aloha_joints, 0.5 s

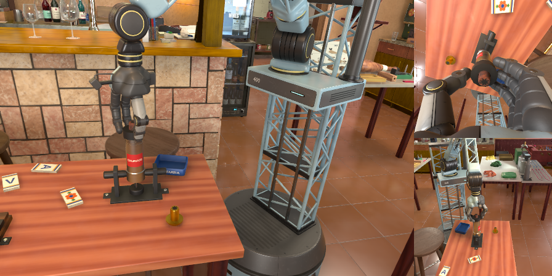R joints -21 39 -23 97 19 48 84, 757 56 223, 0 0 -100, -9 -100 0, 54, tips 0 -37 175, 30 29 176, 0 40 178, -30 29 177. Torso joints 554. Camera 1057 771 570, -55 -71 -43, -80 59 6
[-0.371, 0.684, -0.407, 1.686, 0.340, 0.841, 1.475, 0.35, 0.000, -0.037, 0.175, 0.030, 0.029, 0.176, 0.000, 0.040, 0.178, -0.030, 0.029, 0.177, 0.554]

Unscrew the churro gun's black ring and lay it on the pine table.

[-0.195, 0.647, -0.167, 1.695, 0.145, 0.808, 0.661, 0.25, 0.000, -0.023, 0.172, 0.030, 0.026, 0.176, 0.000, 0.026, 0.176, -0.030, 0.027, 0.177, 0.554]
